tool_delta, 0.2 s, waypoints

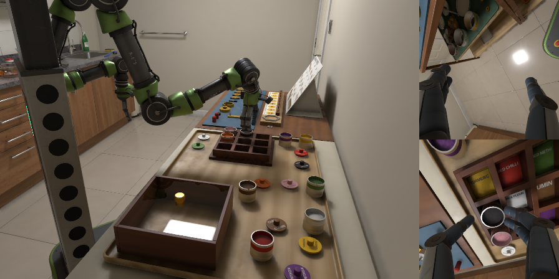R 167 419 1122, 0 100 0, -49 0 -87, 52, tips 0 -35 146, 12 34 146, -12 34 147. L -351 453 1437, 47 82 32, -68 57 -46, 126, tips 0 75 145, 12 -74 147, -12 -74 147. Base. Camera 510, 0 40 92, 100 -1 0

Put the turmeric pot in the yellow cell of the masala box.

R552479481500500509507t500496500i500504501m500504500 L500500500 B500500500
